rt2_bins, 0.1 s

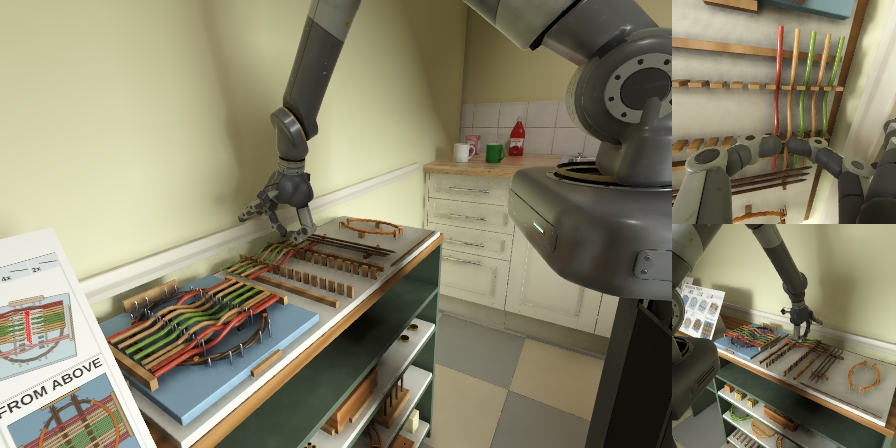R 609 -275 91, 19 -16 -97, 90 -37 24, 5, tips 0 -15 158, 30 124 157, 0 13 160, -30 125 157. Base. Camera 309 518 390, 20 -93 -31, -98 -20 -4

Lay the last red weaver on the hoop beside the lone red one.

0 127 127 117 128 128 128 247 128 128 128 128 128 128 128 128 128 128 128 128 128 128 128
